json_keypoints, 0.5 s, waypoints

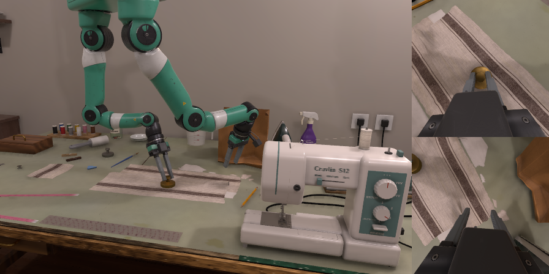R 390 -171 83, 1 37 -93, 99 10 5, 50. L 151 -62 39, 4 -50 -87, -100 -8 0, 23. Base. Camera -428 -1109 530, 57 78 -26, 81 -59 1
{"right": {"points": [388.6, -215.7, 194.6, 354.9, -174.9, 81.4, 424.3, -167.9, 84.8]}, "left": {"points": [146.5, -2.3, 143.2, 129.7, -63.7, 39.2, 172.6, -60.5, 39.3]}, "base": [0.0, 0.0, 0.000]}

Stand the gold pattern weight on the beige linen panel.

{"right": {"points": [388.5, -215.9, 194.7, 354.8, -175.2, 81.4, 424.1, -168.2, 84.8]}, "left": {"points": [146.0, -2.8, 140.0, 113.2, -65.5, 36.1, 188.0, -59.8, 36.1]}, "base": [0.0, -0.3, 0.000]}
